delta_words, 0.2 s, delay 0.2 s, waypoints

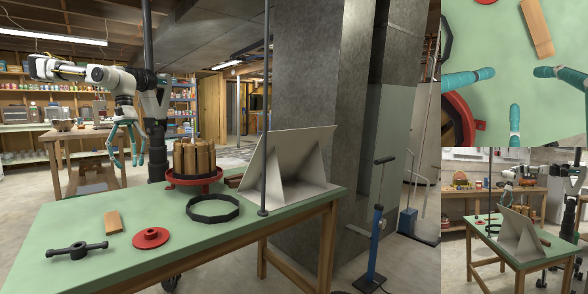R -313 188 734, 12 97 -20, -93 19 33, 62, tips 0 -38 199, 32 18 199, -32 19 199. Base. Camera 342, 0 18 98, 100 1 0

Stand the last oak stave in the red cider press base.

R left 30 down 85 near 90 cw 32 tipright 11 open 1t500500500i500500500m500500500 B500500500
